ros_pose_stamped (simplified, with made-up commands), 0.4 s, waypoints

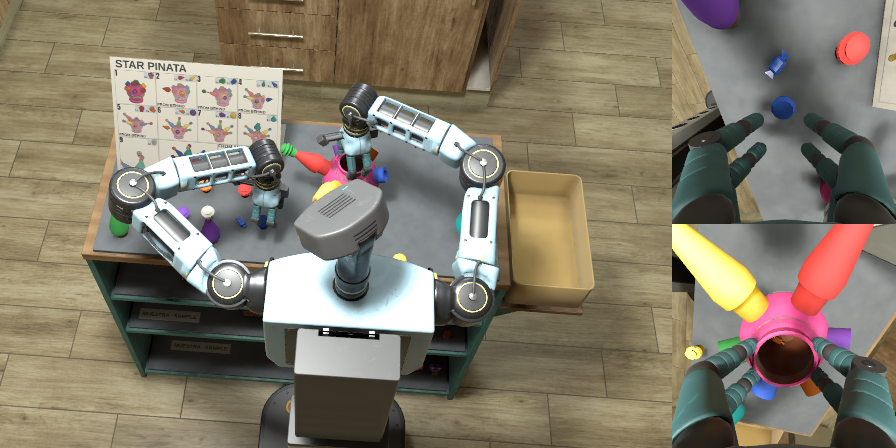R 489 4 1031, 1 0 -100, 95 33 1, 53, tips 18 -34 130, 19 36 131, -19 36 131, -19 -34 130. L 388 198 941, 0 0 -100, 98 -18 0, 41, tips 19 28 131, 19 -29 131, -19 -28 131, -19 28 131. Base. Camera -635 45 2566, 53 -1 -85, 5 -100 4
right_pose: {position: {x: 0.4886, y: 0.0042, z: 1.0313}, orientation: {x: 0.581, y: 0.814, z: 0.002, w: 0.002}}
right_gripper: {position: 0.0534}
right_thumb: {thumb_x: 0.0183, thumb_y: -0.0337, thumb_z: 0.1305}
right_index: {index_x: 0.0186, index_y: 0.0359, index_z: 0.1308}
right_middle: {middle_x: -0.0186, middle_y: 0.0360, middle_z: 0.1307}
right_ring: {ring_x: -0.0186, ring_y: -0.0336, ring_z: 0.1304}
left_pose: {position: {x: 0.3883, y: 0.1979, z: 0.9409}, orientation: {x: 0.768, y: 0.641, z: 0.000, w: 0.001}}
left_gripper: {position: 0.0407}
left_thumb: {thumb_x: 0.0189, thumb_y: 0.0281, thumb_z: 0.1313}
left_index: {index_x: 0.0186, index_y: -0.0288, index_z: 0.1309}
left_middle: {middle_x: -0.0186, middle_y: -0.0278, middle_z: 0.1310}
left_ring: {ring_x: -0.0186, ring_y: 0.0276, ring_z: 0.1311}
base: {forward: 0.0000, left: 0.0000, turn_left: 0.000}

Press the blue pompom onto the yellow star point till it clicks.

right_pose: {position: {x: 0.4880, y: 0.0039, z: 1.0257}, orientation: {x: 0.581, y: 0.814, z: 0.000, w: 0.002}}
right_gripper: {position: 0.0385}
right_thumb: {thumb_x: 0.0181, thumb_y: -0.0227, thumb_z: 0.1295}
right_index: {index_x: 0.0206, index_y: 0.0139, index_z: 0.1268}
right_middle: {middle_x: -0.0166, middle_y: 0.0139, middle_z: 0.1267}
right_ring: {ring_x: -0.0166, ring_y: -0.0151, ring_z: 0.1274}
left_pose: {position: {x: 0.3880, y: 0.1973, z: 0.9111}, orientation: {x: 0.771, y: 0.637, z: -0.002, w: 0.000}}
left_gripper: {position: 0.0415}
left_thumb: {thumb_x: 0.0189, thumb_y: 0.0286, thumb_z: 0.1313}
left_index: {index_x: 0.0186, index_y: -0.0292, index_z: 0.1309}
left_middle: {middle_x: -0.0186, middle_y: -0.0286, middle_z: 0.1309}
left_ring: {ring_x: -0.0186, ring_y: 0.0284, ring_z: 0.1310}
